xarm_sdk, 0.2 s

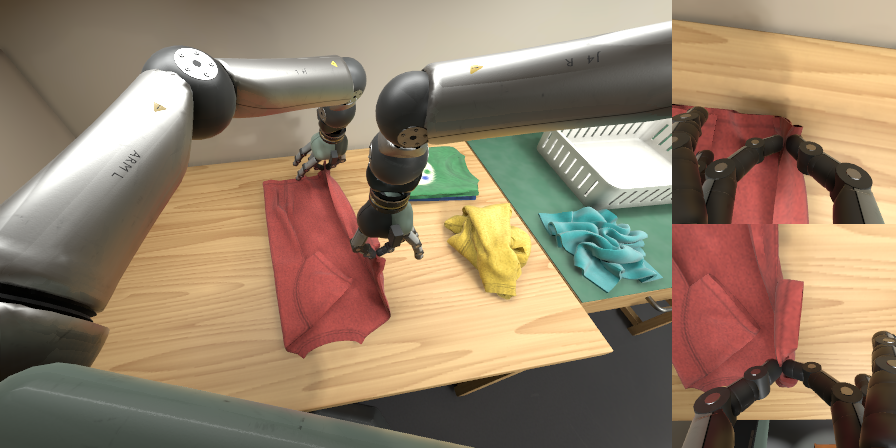R 442 -14 124, 0 0 -100, 39 -92 0, 0, tips 0 -11 143, 23 86 142, 0 5 143, -23 78 145. L 742 152 58, 28 20 -94, 41 -91 -7, 0, tips 0 11 144, 23 -77 145, 0 -7 144, -23 -77 145. Base. Head 10 52. Camera 130 13 601, 60 11 -79, 17 -99 0
right.set_servo_cartesian([441.7, -13.8, 124.3, -179.9, 0.1, 22.8])
right.set_gripper_position(0)
right.move_thumb(0.0, -11.0, 143.3)
right.move_index(23.0, 86.4, 141.7)
right.move_middle(0.0, 5.5, 143.4)
right.move_ring(-23.0, 77.7, 145.3)
left.set_servo_cartesian([741.7, 152.2, 58.2, -175.7, -19.9, 22.5])
left.set_gripper_position(0)
left.move_thumb(0.0, 10.6, 144.0)
left.move_index(23.0, -77.4, 145.2)
left.move_middle(0.0, -6.9, 144.4)
left.move_ring(-23.0, -77.0, 145.1)
base.move(0.0, 0.0, 0.0)
head.move(9.9, 51.9)

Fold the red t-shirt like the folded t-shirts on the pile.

right.set_servo_cartesian([432.1, 7.5, 125.1, -179.8, 0.1, 22.8])
right.move_thumb(0.0, -0.3, 138.5)
right.move_index(23.0, 87.1, 141.2)
right.move_middle(0.0, -9.4, 136.2)
right.move_ring(-23.0, 77.6, 145.4)
left.set_servo_cartesian([739.3, 156.7, 58.8, -175.7, -19.9, 22.6])
left.move_thumb(0.0, -1.0, 138.8)
left.move_index(23.0, -76.8, 145.1)
left.move_middle(0.0, 8.7, 136.8)
left.move_ring(-23.0, -77.1, 145.1)
